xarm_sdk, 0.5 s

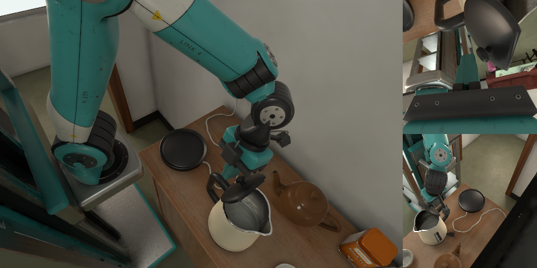R 450 -338 286, -31 -5 -95, -10 -99 9, 0. Camera 237 -445 737, 40 41 -82, 78 -62 7
arm.set_servo_cartesian([450.0, -338.3, 286.4, 174.8, 17.7, -7.4])
arm.set_gripper_position(0)

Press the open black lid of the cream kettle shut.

arm.set_servo_cartesian([449.7, -417.5, 255.4, 171.6, 23.3, -10.6])
arm.set_gripper_position(2)
